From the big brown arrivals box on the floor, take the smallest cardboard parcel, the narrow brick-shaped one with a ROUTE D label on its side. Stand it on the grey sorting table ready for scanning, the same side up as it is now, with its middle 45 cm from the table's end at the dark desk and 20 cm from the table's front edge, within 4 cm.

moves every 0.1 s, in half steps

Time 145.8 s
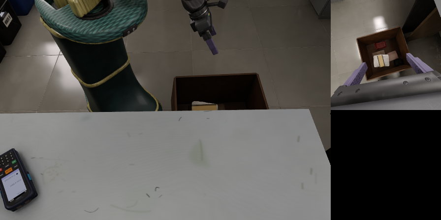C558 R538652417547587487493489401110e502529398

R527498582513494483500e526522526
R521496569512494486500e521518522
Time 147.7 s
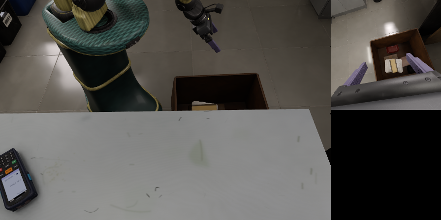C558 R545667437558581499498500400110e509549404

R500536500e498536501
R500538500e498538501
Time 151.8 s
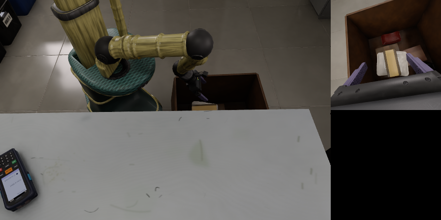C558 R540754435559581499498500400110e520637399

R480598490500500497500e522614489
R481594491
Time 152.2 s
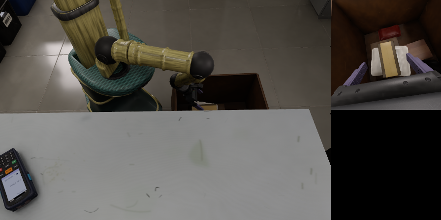C558 R537773433560580499498500400110e523660396

R490544497
R494526499
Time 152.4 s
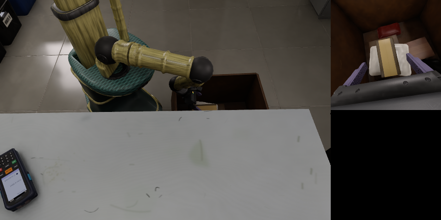C558 R536777433560580499498500400110e523666395

R496512498
hold
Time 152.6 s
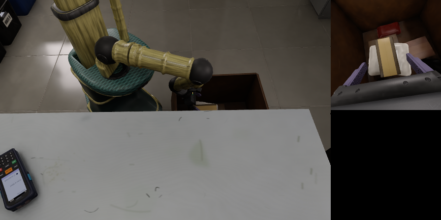C558 R536778432560580499498500400110e523668395

hold
hold
R503508500e504502512
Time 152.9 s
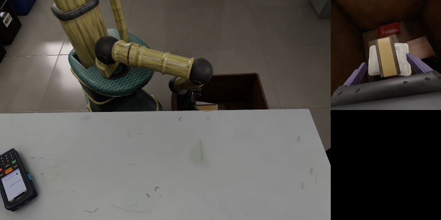C558 R536778432560580499498500400110e523668395

R508522501e503516510
R513542501e501532504
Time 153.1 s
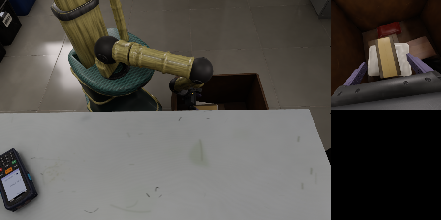C558 R537781432560580499498500400110e524669397

R519558499500500503500
R519562499
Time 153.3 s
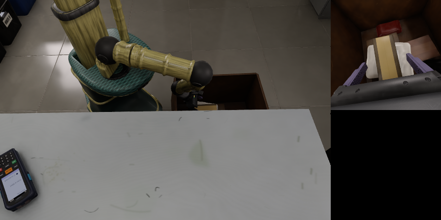C558 R538785432560580499498500400110e524674397

R516558498
R516552501
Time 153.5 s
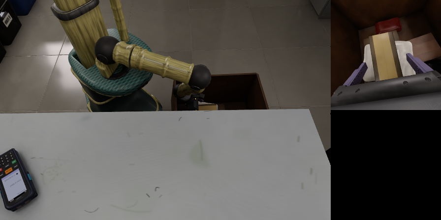C558 R541794432559580499497500400110e523679397

R514544502498500501500e499532516
R511534502e499524513
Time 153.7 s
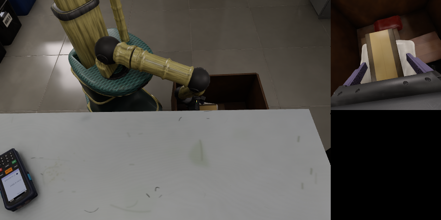C558 R542799432559581498497500400110e522683398

R507522502500500500500e499518508
R503510500
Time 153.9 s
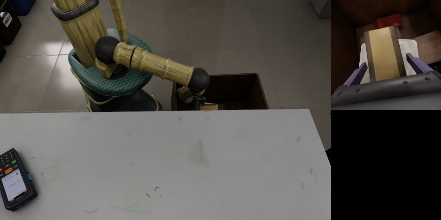C558 R543801433559581498498500400110e522685400

R502502499
R500500497
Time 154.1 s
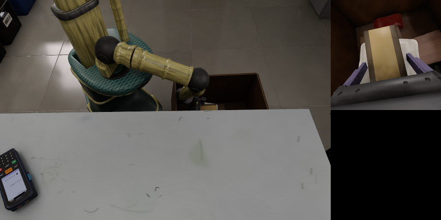C558 R543802433559581498498500400110e522686400

R500498497
R500498497500500500460
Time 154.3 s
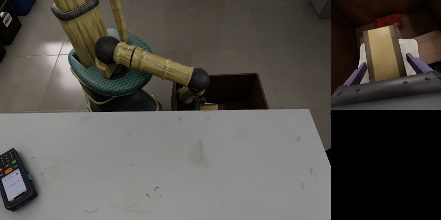C558 R543802432559581498497500400110e522686400

R500500497500500500460
R500500500500500500460
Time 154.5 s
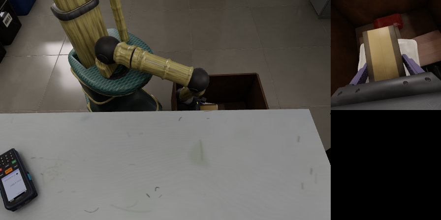C558 R543802432559581498497500400076e522686400

R500498500500500500460
R498498501500500500490
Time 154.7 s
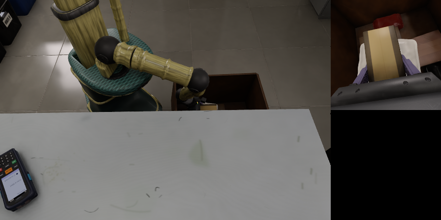C558 R543802432559581498497500400075e522686399

R501488502500500500490
R501474502500500500490
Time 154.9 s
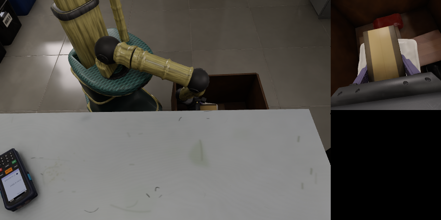C558 R543801432559581498497500400075e522685399

R502458499500502500500
R505444496500504500500e508448497
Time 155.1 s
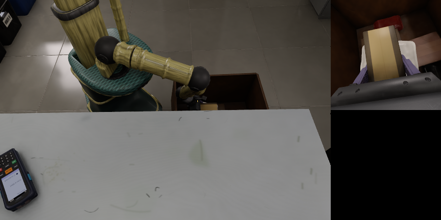C558 R544797432559581498497500400075e523681398

R510426493500510500500e509430499
R515410489500514500500e506416498
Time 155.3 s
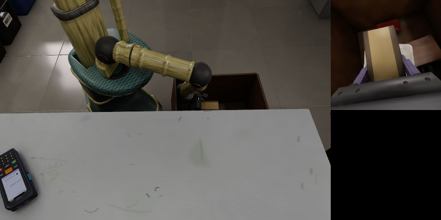C558 R544789431558581496493500400075e524674398

R518396487500518500500
R519392486500520503500e497388500
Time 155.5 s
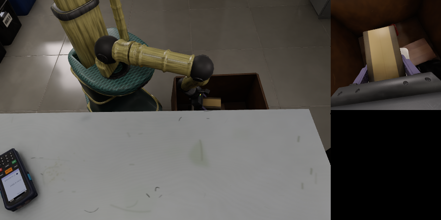C558 R546778430558581492487500401075e524663397

R519390489500520503500e491386509
R519390489500518500500e484386509
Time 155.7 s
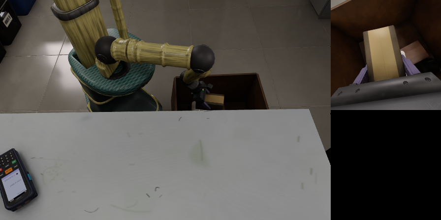C558 R548766429556582488479500402075e523650398

R519388486500518500500e475384510
R519390486501520502500e469384515
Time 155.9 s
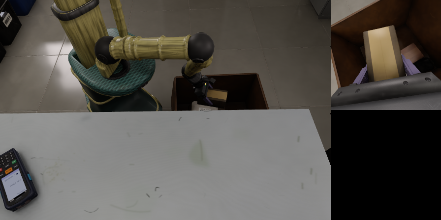C558 R549757428556582485475500403075e521638399

R518390487500520503500
R518390487498520501500
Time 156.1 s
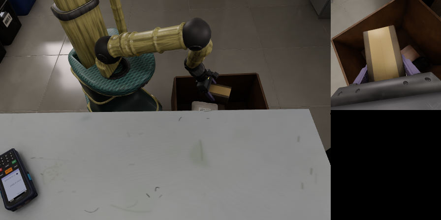C558 R552742426553582480465500406075e516625401

R518388487500520500500
R517388485500518500500
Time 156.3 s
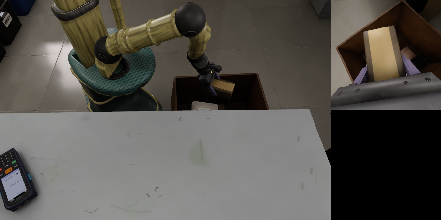C558 R553730424551583476458500409075e511613404

R515388484500518503500
R513390481500520503500
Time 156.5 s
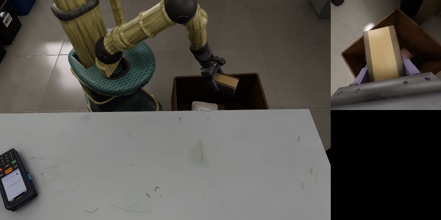C558 R555721423550583474454500411075e503602407

R510390476500520500500
R503390473500518500500
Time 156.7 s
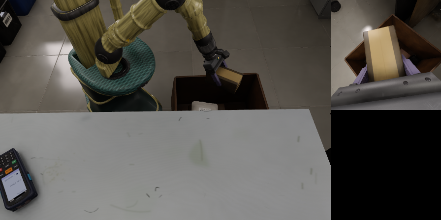C558 R556706420546583470446500416075e495593409

R499390471498518501500
R494392465498520501500
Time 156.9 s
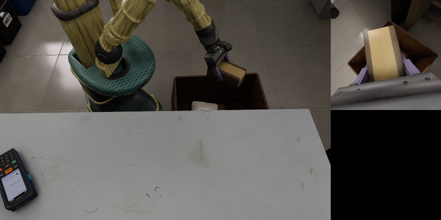C558 R556694417544583467440499420075e487586411

R489394458501520502500
R484396455501520502500
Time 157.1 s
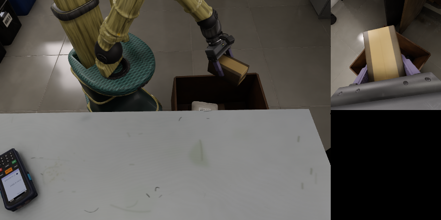C558 R554683413541584464434499424075e478580411

R477400452498520501500
R472404448498520501500
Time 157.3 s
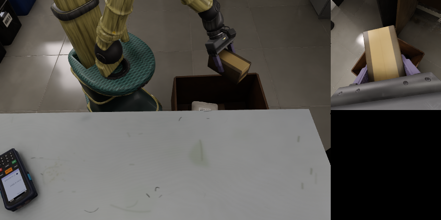C558 R553674409539584462430499428075e470576412

R465408441501520502500
R460412438501520502500
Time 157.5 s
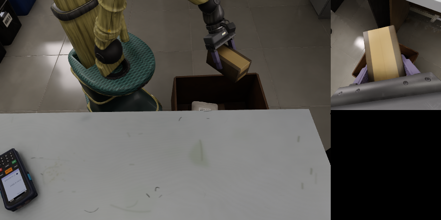C558 R548662402534584458424499435075e463573413

R455418434498520501500
R451422432498520501500
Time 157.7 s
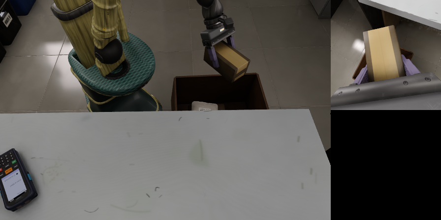C558 R544653395531584456419498441075e455571415

R445428428500520503500
R441434426500518503500
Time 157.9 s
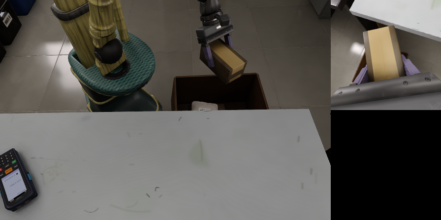C558 R538645387527585454415498447075e449569418

R438442424498518501500
R436446425498520501500
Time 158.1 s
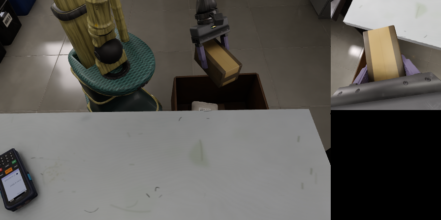C558 R531639379523585452412497453075e444568421

R443456435500518503500
R451466446500514500500
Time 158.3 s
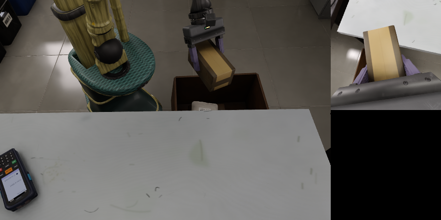C558 R525634372519585451409497459075e441567422

R465478461500510500500
R478486476
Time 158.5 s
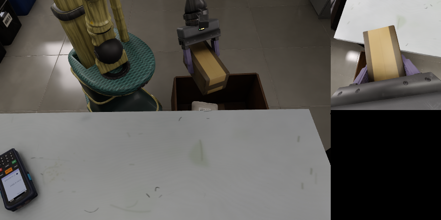C558 R521631367518585451407497462075e440567424

R490494490498502501500
R496496498
